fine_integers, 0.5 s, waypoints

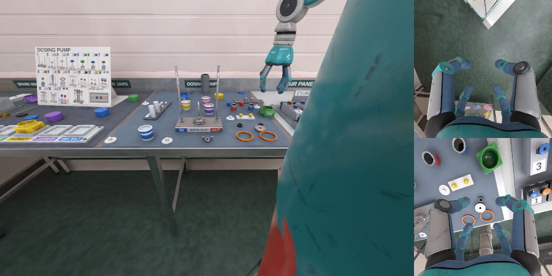R 237 -631 147, 1 0 -100, -89 45 -1, 62, tips 0 -38 123, 38 0 123, 0 38 123, -38 0 123. L 333 217 137, 1 0 -100, -100 1 -1, 59, tips 0 36 123, 36 0 123, 0 -36 123, -36 0 123. Base. Head -54 34. Camera 127 -72 281, 48 -67 -57, -81 -58 0
23698,-63058,14744,-16409,26738,-63,6191,0,-3752,12287,3761,0,12335,0,3780,12326,-3762,0,12313,33293,21722,13657,-22094,22218,-89,5936,0,3642,12325,3617,0,12295,0,-3634,12333,-3636,0,12312,0,0,0,-9499,6017

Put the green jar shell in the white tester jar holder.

24237,-73700,9986,-15011,27627,-115,6186,0,-3770,12289,3743,0,12337,0,3807,12328,-3789,0,12315,33324,21715,13645,-22092,22216,-82,5966,0,3651,12324,3597,0,12297,0,-3656,12333,-3626,0,12312,-2,0,0,-9495,6017
